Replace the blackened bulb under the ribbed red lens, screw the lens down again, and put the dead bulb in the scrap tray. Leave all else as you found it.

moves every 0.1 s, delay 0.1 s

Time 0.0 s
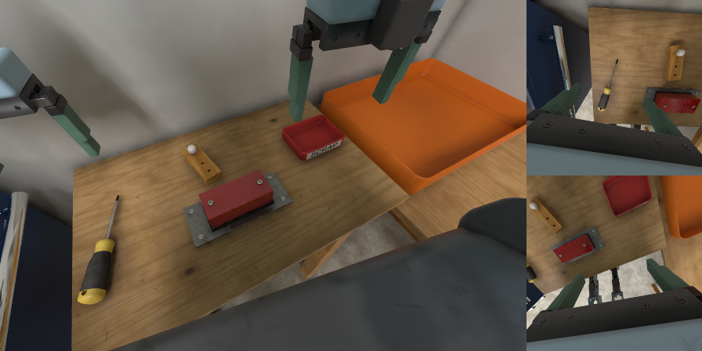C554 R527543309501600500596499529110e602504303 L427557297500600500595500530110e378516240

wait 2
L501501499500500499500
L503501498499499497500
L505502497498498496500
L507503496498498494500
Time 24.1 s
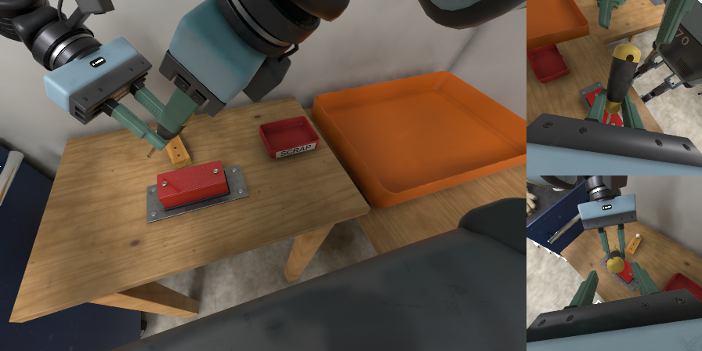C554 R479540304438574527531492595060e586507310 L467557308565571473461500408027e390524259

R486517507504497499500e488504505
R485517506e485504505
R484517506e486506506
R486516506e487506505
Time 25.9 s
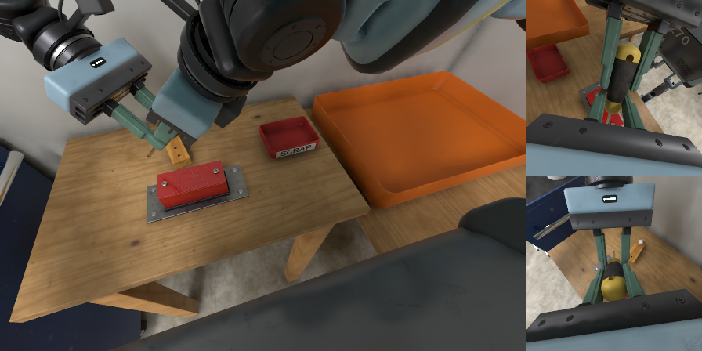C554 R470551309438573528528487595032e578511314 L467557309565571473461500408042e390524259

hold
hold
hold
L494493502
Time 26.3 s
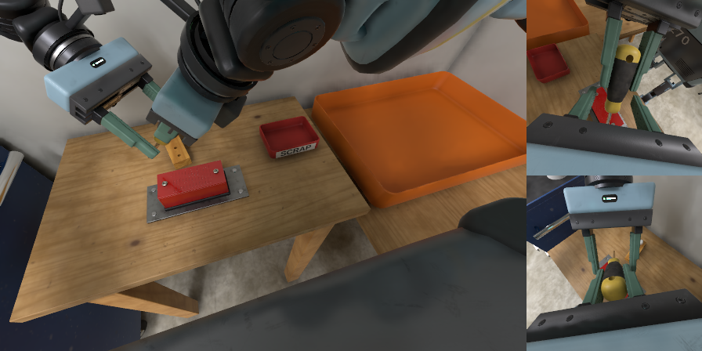C554 R470551309438573528528487595032e578511314 L467557309565571473461500408062e390524259

L483481507
L473476509500497501523
L468481506500492501500
R498499500498503498500 L469492501500488502500
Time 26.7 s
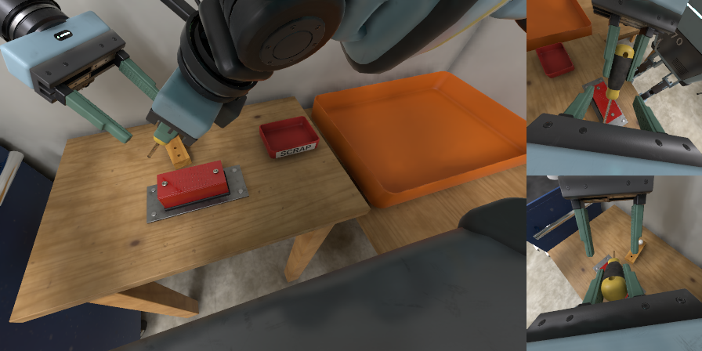C554 R470551309438573528528487595032e578510313 L457549311566571477467500406084e388522256

R494497500494508495500 L475505494500485503500
R491496500491512493500 L481514490501484503500e476500470
R490496500490514492500 L483519489501483503500e477500468
R491496499490515492500 L485519489500483503500
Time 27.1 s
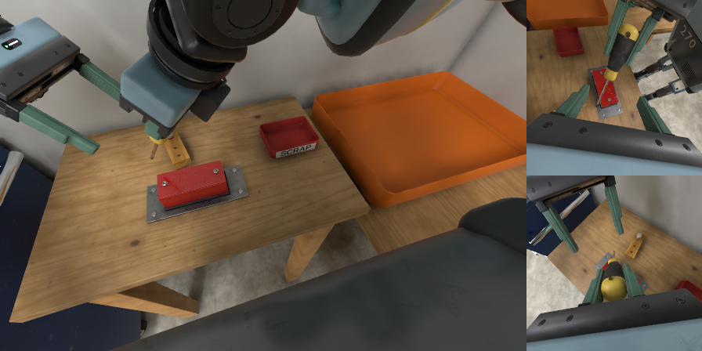C554 R466549309452583528544496589032e569506313 L447555307566575495493500400085e378522243

R491495499491514492500 L485520489500483503500
R491496500490514491500 L484520488500483503500
R490495500490514491500 L484520488500483503500
R490495499491514492500 L484519488499483503500
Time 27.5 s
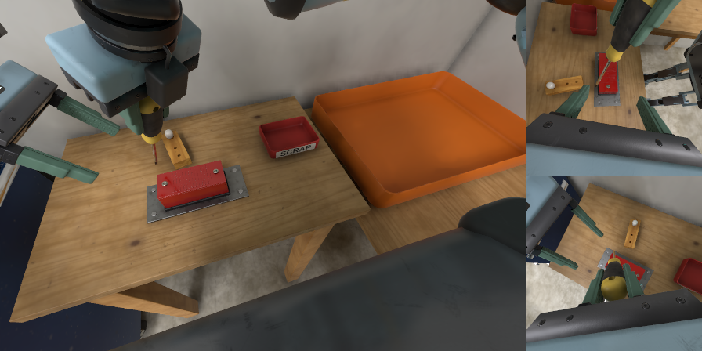C554 R463548309467591524561501580032e556502310 L441562303563577510516500401085e370525230

R491495499491514492500 L484519488499483504500
R491496499490514492500 L484519488499483504500
R491496499490514492500 L484519489499483503500e492504473
R491495499490514491500 L484518489499484502500e494503475
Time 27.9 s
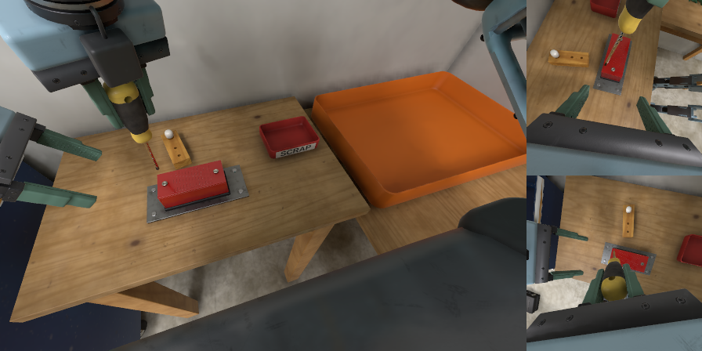C554 R459546309483597515577503564032e544501306 L434571298554580524541500409085e366527217

R490495498490514491500 L486516490499486502500
R490495498491514492500 L491511492499490502500
R491496499491513492500 L496505497
R494498499493510494500 L499501500
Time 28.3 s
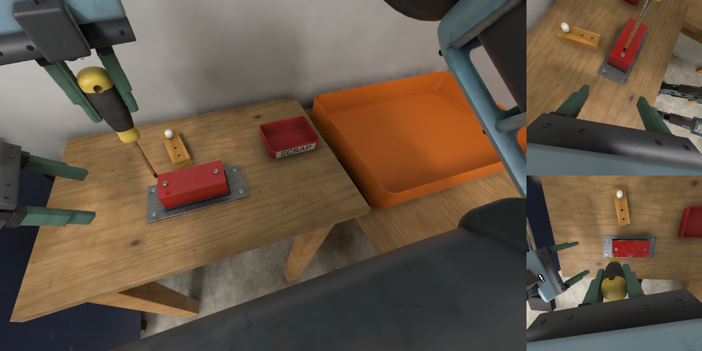C554 R454543308498600503589501546032e531502302 L430576295548582531554500416085e364528211

R497504500
R500506500
R501505500e501498500
R500503500
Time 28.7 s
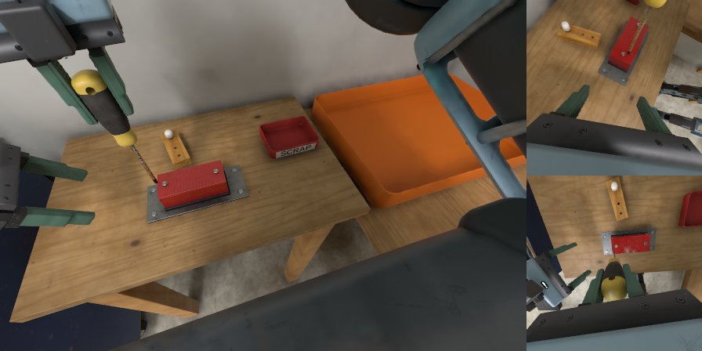C554 R454545308500600500590500543032e529502301 L429576295548582531554500416085e364528211

R500502500
hold
hold
hold
R500500500501511499500
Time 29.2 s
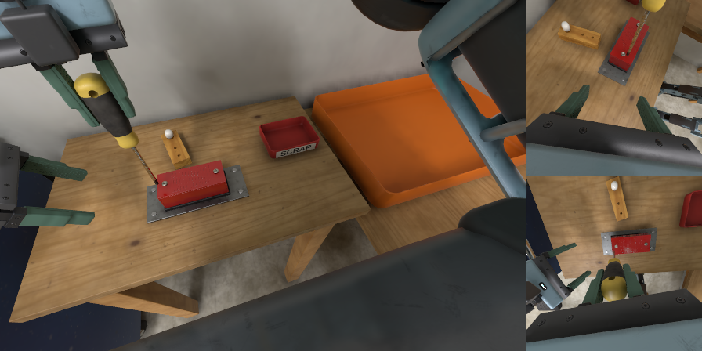C554 R454546308500600500590500543032e530502301 L429576295548582531554500416085e364528211

R500501499501522499500
R500501499502525499500
R501500499502525500500
R501500500501526500500
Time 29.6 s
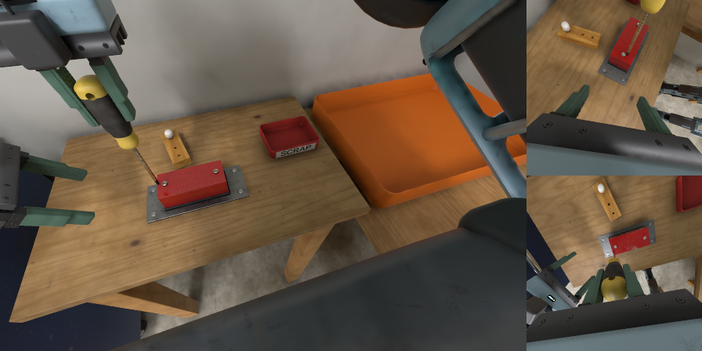C554 R454546308501600503599499514032e529501300 L429576295548582531554500416085e364528211

R501500502500526499500e499494495
R500500502500525499500
R500500501500524500500
R501501501500522500500
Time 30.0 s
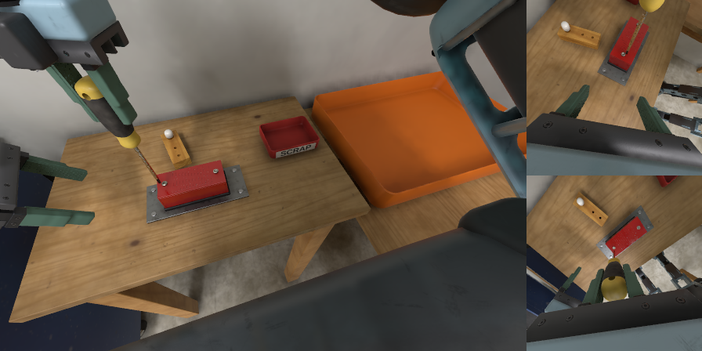C554 R454546308502600503597498475032e529499298 L430576295548582531554500416085e364528211

R501501502500519500500
R500500501500517500500
R500500501500517500500
R500500501500517500500e499495496
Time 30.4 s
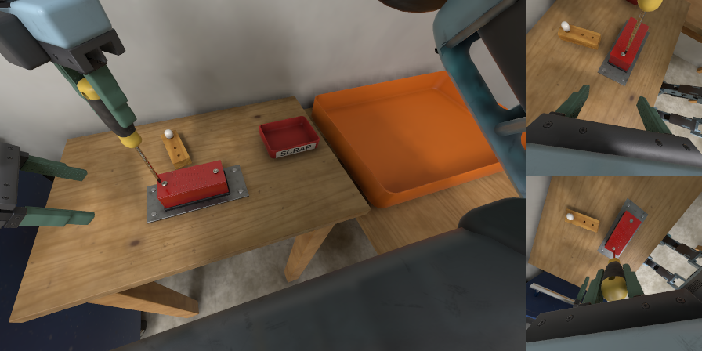C554 R454546309502600502586499448032e529498298 L429576295548582531554500416085e364528211

R501500501500517500500
R501500501500517499500
R500501501500517499500
R500500501500516500500
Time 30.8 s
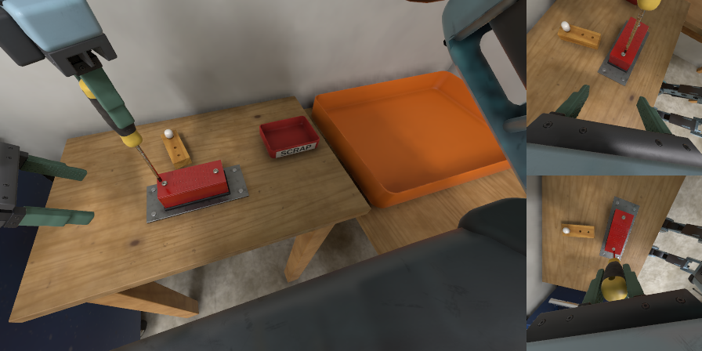C554 R455546309503600501569498428032e528497297 L429575295548582531554500416085e364528211

R500500501500516500500
R501500502500517500500
R500500501500517500500
R500500501500514500500e500495497
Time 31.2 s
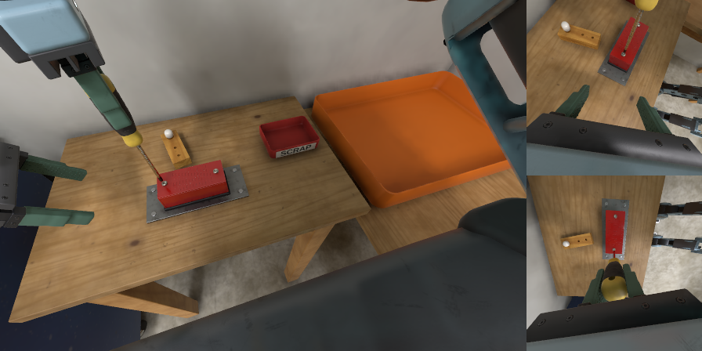C554 R455547310503600500549499413032e528496296 L429575295548582531554500416085e364528211

R500500500500511500500
R500499500500508500500
R501500500500504500500
hold
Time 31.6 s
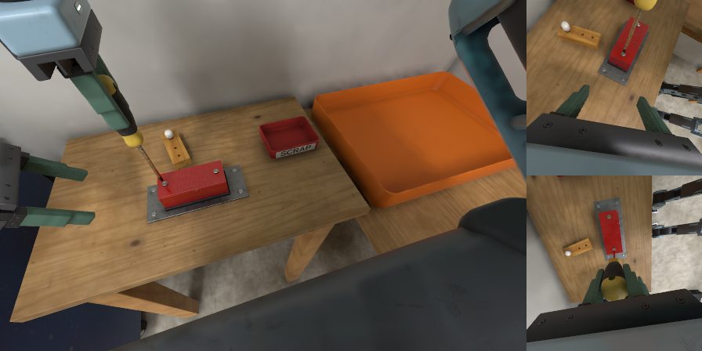C554 R455547310503600500535499406032e528495296 L429576295548582531554500416085e364528211

R500500500
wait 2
R500502500500500499500
R500505500
R500508500
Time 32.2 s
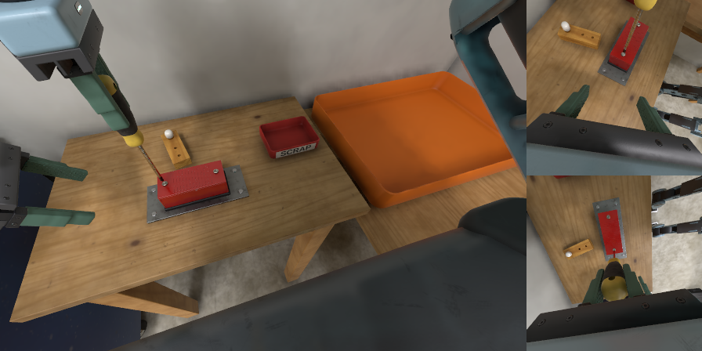C554 R455548310504600500534499406032e528496296 L429576295548582531554500416085e364528211

R500509500500499500500
R500506500500493500500
R500505500500483500500
R500505500500467500500
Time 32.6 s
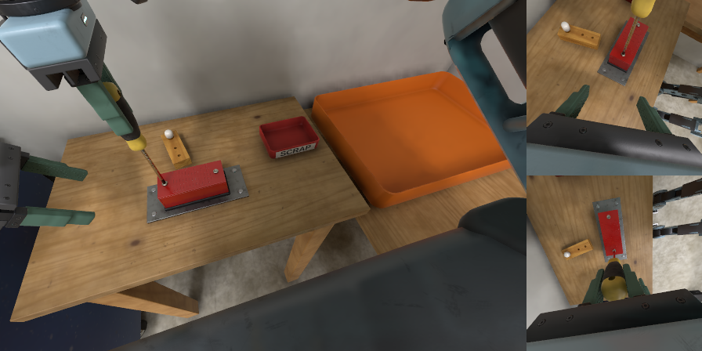C554 R455549310504600500541499409032e528497297 L429576295548582531554500416085e364528211

R500505500500452500500e503507506
R501505500500446501500e504507507
R501505501500446501500e504508508
R500504501500445500500e504510508
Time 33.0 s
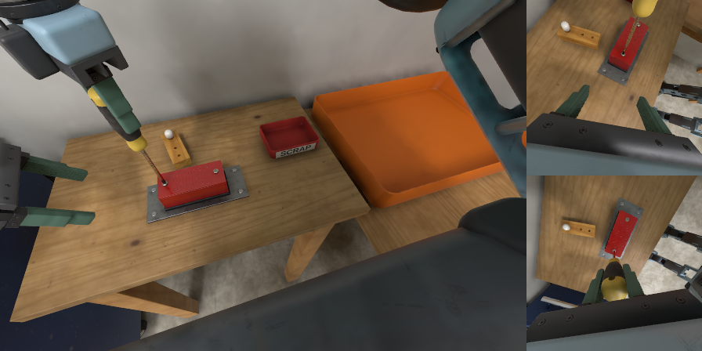C554 R455549310502600503590499456032e530499299 L429576295548582531554500416085e364528211

R500504501500445500500e503510508
R500504501500445501500e504509508
R501504501501445501500
R500504501501445501500
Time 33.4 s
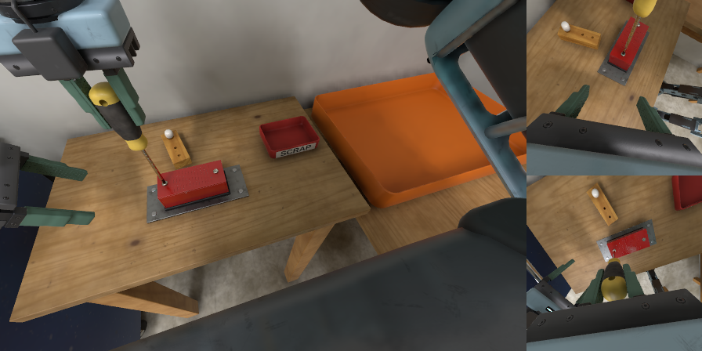C554 R455549310500600503593499536032e531503303 L429576295548582531554500416085e364528211

R500504502500445500500e503511507
R500504502501445500500e502510506
R500503501501445501500e502510506
R500503502501445501500
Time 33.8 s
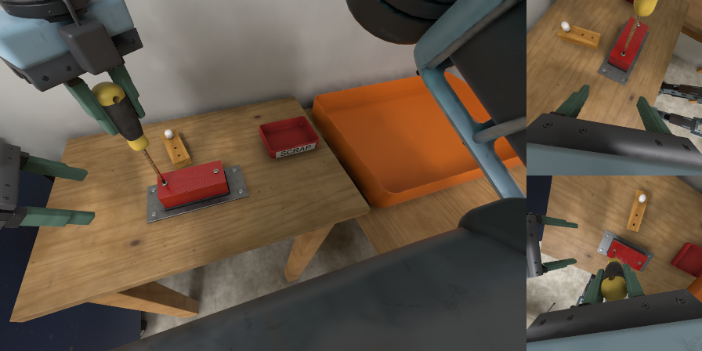C554 R455549310497600502538499593032e532507305 L429576295548582531554500416085e364528211

R500503502501445501500
R500503502501445501500e499509504
R500503502501446501500
R499503501501446501500
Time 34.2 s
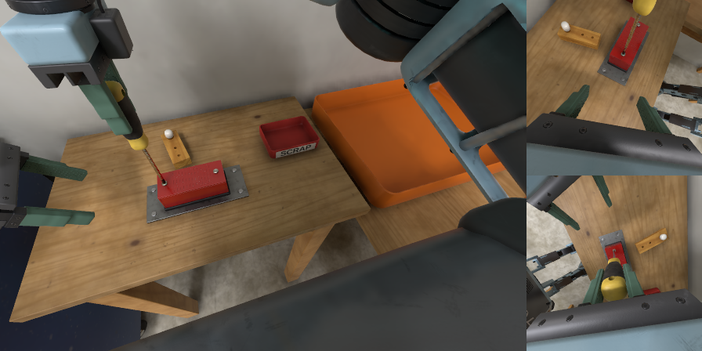C554 R455550310496600499458500591032e532512307 L429576295548582531554500416085e364528211

R499503501501445501500e496507501
R499503501501445501500
R500503501501445501500
R500503501501445501500e496506500
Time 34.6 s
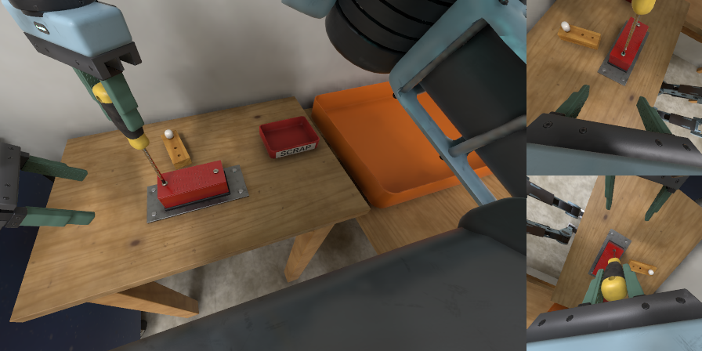C554 R455550310498600496405499532032e530515307 L429576295548582531554500416085e364528211

R500503501501445501500
R499503501501445501500
R499503501501446501500e496501498
R500503501501445501500e499493497
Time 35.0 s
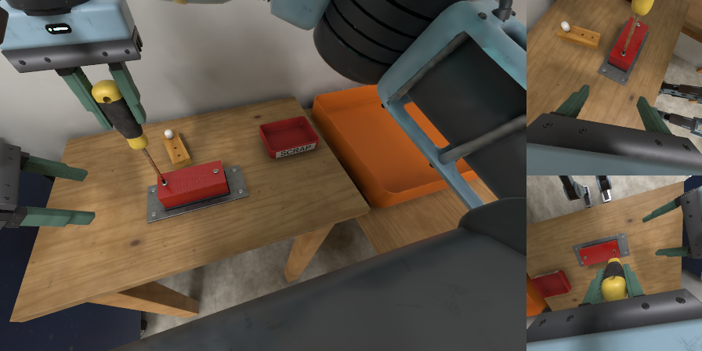C554 R455550310501600496412499453032e527516306 L429576295548582531554500416085e364528211

R500503501501449501500
R500503501501468500500
R500503501501488500500
R500503501
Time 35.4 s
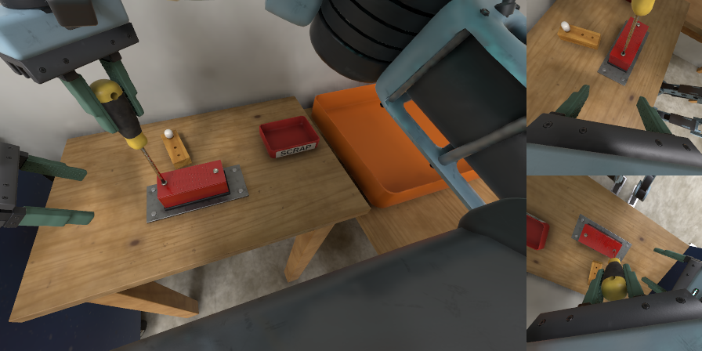C554 R455549310503600497453498412032e527515306 L430575295548582531554500416085e364528211

hold
hold
R500499500
R500495499501503500500
R500494499501522500500e503491498
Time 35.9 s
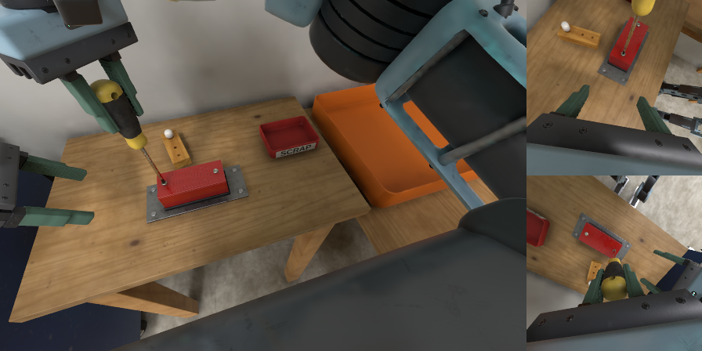C554 R455549309503600497453499412032e527515305 L430575295548582531554500416085e364528211

R500497499500543500500e504493500
R501499501500552499500
R500500501499553499500e505495500
R500500500500554499500
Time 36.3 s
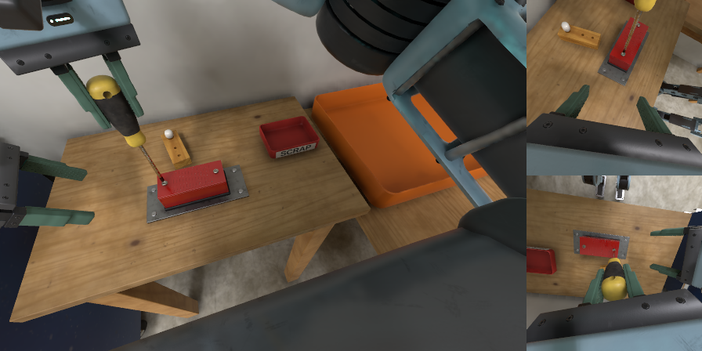C554 R455548310501600497410499456032e529512306 L429576295548582531554500416085e364528211

R500500500500554499500
R500500500500554499500e506492499
R501500500500554499500
R501499500500554500500
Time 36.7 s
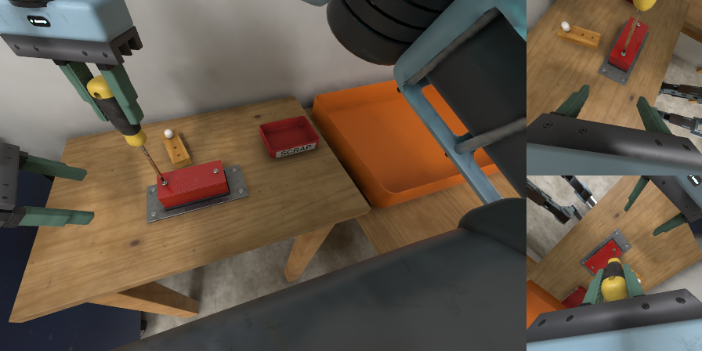C554 R455548310498600498406499535032e531509305 L429575295548582531554500416085e364528211

R500500500500554500500e505491498
R500500499499554499500
R500500499499554499500e502488495
R500500500500554499500
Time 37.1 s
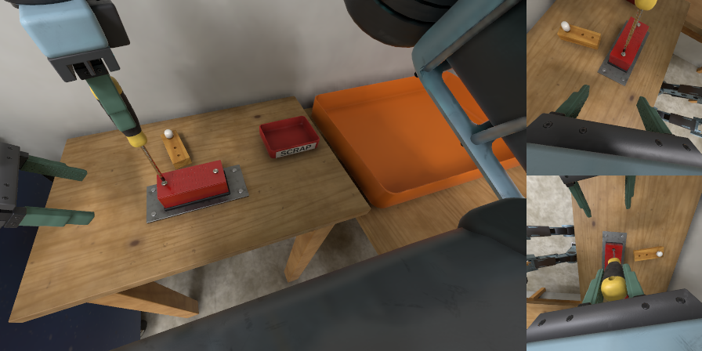C554 R455548309497600499461499592032e532505304 L429575295548582531554500416085e364528211

R500500500500554499500
R500500500500554500500e499489494
R500500500500553499500
R500500499500554499500
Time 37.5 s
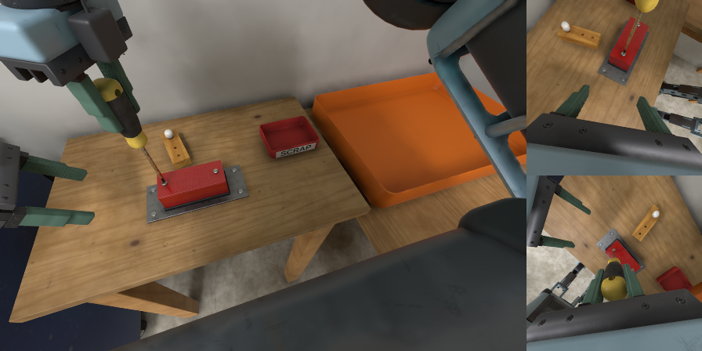C554 R455548310498600503549499587032e532501301 L429575295548582531554500416085e364528211

R499500499500554499500e497489491
R499500500500554500500
R500500500500554500500e497489491
R500500500500554499500
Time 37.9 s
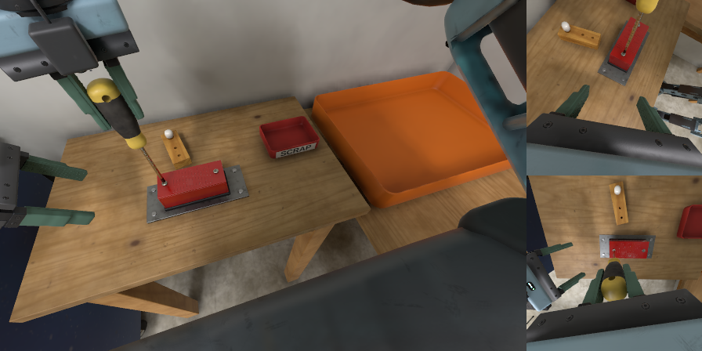C554 R455548310500600503594499533032e531496298 L429576295548582531554500416085e364528211

R500500500500553499500
R499500500500553499500e495492490
R499501501500548500500
R500503500e500502502
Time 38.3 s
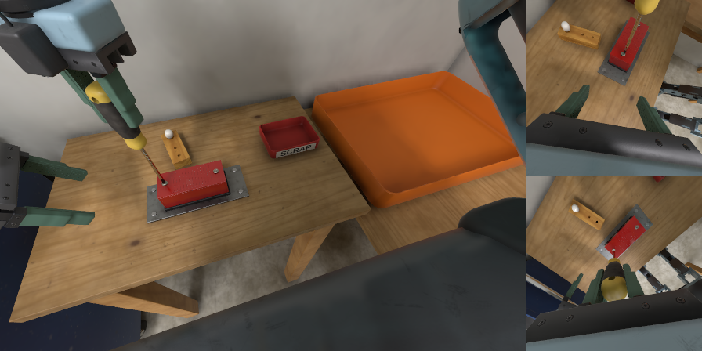C554 R455548310503600502590499456032e529493294 L429576295548582531554500416085e364528211

R501507500500497500500e503513512
R500507500500472501500e504518516
R500505500500455501500e504516514
R500505501499448501500e504513511
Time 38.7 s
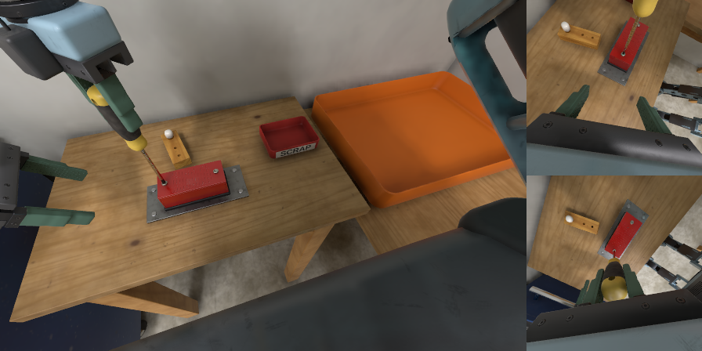C554 R455549310502600503595499468032e530498299 L429576295548582531554500416085e364528211

R500505501499447500500e504511509
R500505500500447500500e504512509
R500505500500447501500e504511509
R501504501500447501500e504511509
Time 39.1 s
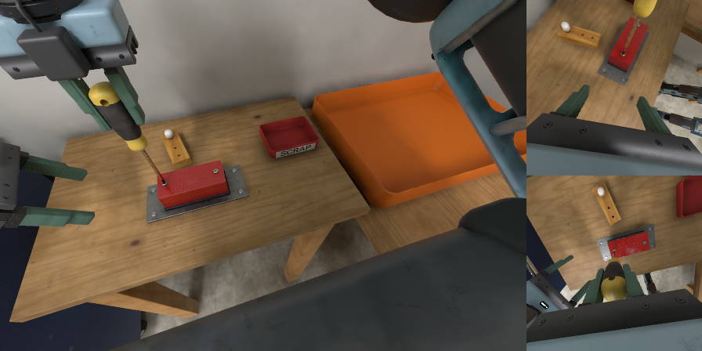C554 R455549310500600504590499544032e532502302 L429576295548582531554500416085e364528211

R500504501500448500500e503511507
R500504501500448500500e501508505
R500504501500447500500e501507504
R500504500500447500500e501508504
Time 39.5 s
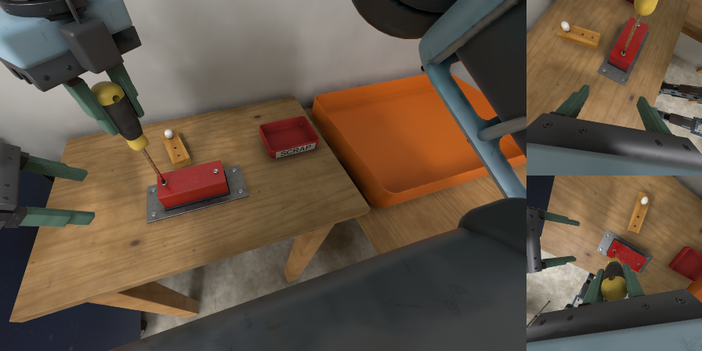C554 R455549310497600502534499594032e533505304 L429576295548582531554500416085e364528211

R500504501500447500500e500509504
R500504501500447500500
R500504501500447501500
R500504501501447501500e498511504
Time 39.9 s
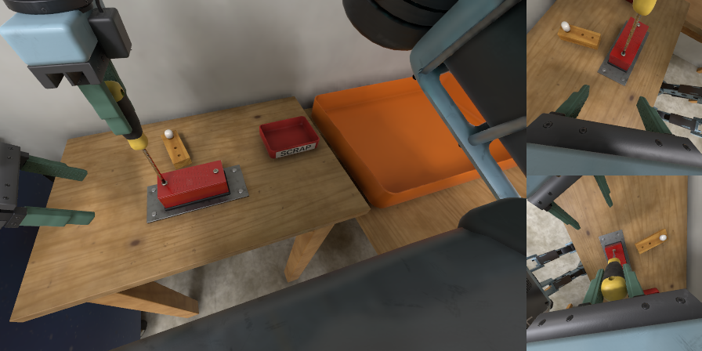C554 R455549310497600499457499590032e532510306 L429576295548582531554500416085e364528211

R500504501501448501500e497507502
R500504501501448500500e496507501
R500504501501447500500e495508501
R500504500501447500500e495509501
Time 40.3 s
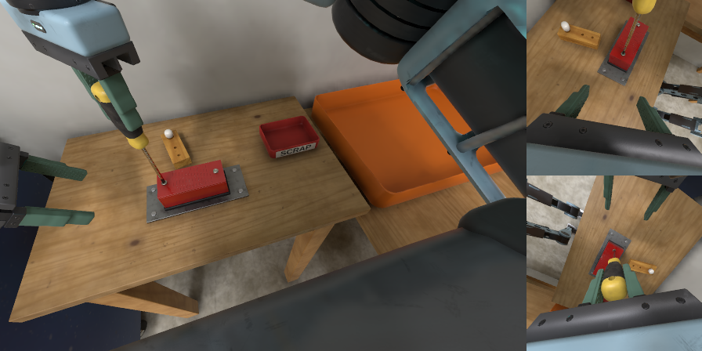C554 R455549310498600497406499534032e531512307 L430575295548582531554500416085e364528211

R500504501501448501500e495507501
R500504501500447501500e496508501
R500504501500447500500e495507500
R499504500501447500500e497497497
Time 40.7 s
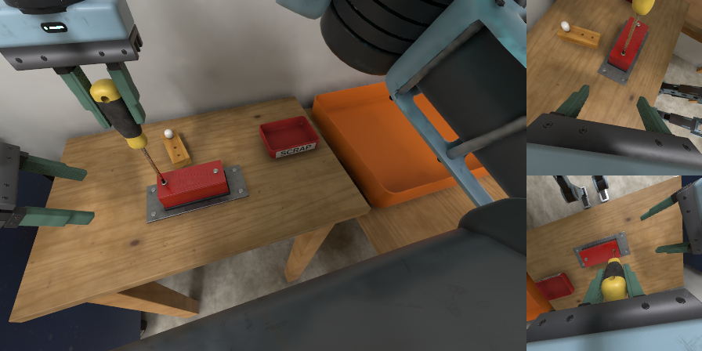C554 R455549310500600496409499459032e528515306 L429575295548582531554500416085e364528211

R500504500501450500500e498497498
R500504500500467500500e499500499
R500504501500487500500
hold
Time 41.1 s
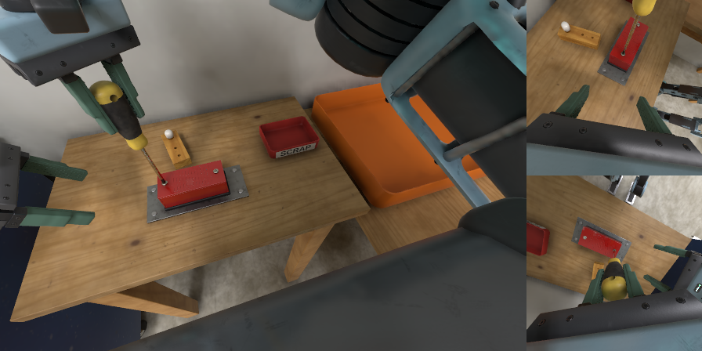C554 R455549309502600497446499416032e528513305 L429576295548582531554500416085e364528211

R500504500500499500500
R500503500
R500500501
R500495501500502500500
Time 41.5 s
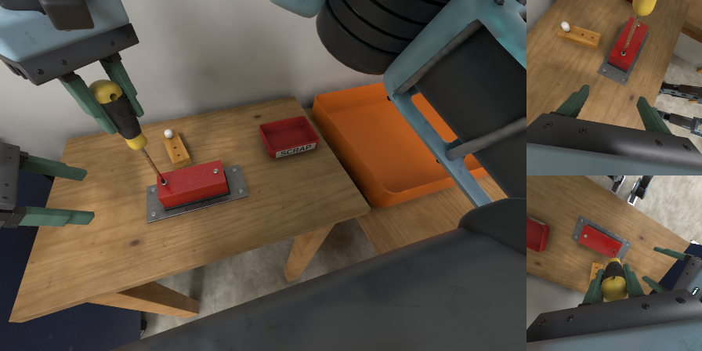C554 R455549309502600498447499415032e528513305 L429575295548582531554500416085e364528211

R500494500500520500500
R500497500500541499500
R500500500500551499500e504493499
R500500500500553499500
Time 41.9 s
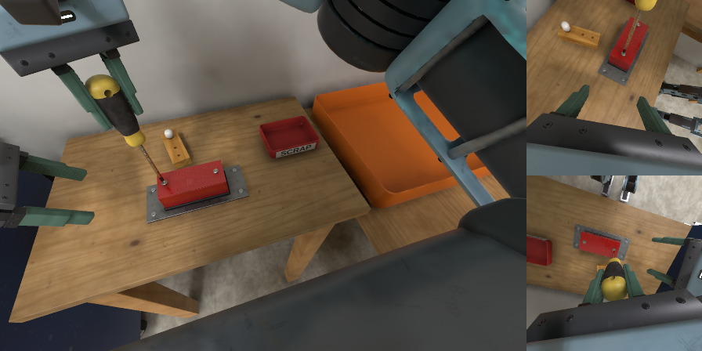C554 R455548309501600497417499444032e529511305 L429575295548582531554500416085e364528211

R500499500500554500500
R500500500500554500500e506493500
R500500500500554499500
R501499500499554499500e504490498
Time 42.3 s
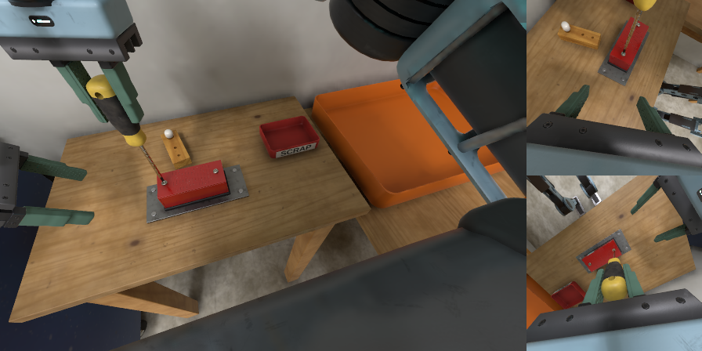C554 R455548310498600498402499521032e531508305 L429575295548582531554500416085e364528211

R500500500499554499500
R500500500500553499500e504490496
R500501500500554499500
R500499500500554500500e503488495
